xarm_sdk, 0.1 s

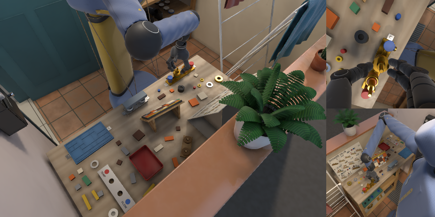R 485 -235 83, -4 0 -100, -99 12 4, 38, tips 0 -31 176, 15 30 178, -15 29 178. Base. Camera 722 -1112 1009, -19 51 -84, 93 36 1
arm.set_servo_cartesian([485.2, -235.1, 83.5, 178.0, -0.2, -96.7])
arm.set_gripper_position(212)
arm.move_thumb(0.0, -31.0, 176.4)
arm.move_index(15.2, 29.6, 178.0)
arm.move_middle(-15.2, 29.3, 177.8)
base.move(0.0, 0.0, 0.0)

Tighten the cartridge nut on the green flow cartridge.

arm.set_servo_cartesian([485.3, -234.4, 83.8, 177.9, 0.2, -71.3])
arm.set_gripper_position(218)
arm.move_thumb(0.0, -31.1, 176.1)
arm.move_index(15.2, 30.4, 178.2)
arm.move_middle(-15.2, 30.2, 178.0)
